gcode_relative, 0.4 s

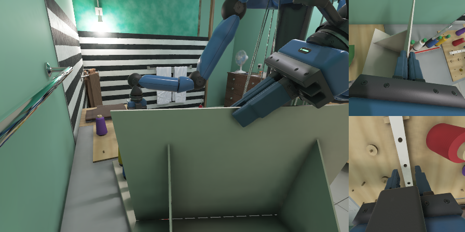R 453 -513 72, 0 -1 -100, 92 -39 0, 36. L 711 133 353, 41 -60 -69, -70 -69 18, 7. Base. Camera 967 227 443, -69 -63 -36, -68 73 2

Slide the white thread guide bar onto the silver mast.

T1 G91 G1 X-2.5 Y2.2 Z-38.5 A0.0 B0.1 C-0.8 S36.4
T2 G91 G1 X0.0 Y0.0 Z0.0 A0.0 B0.0 C0.0 S0.0
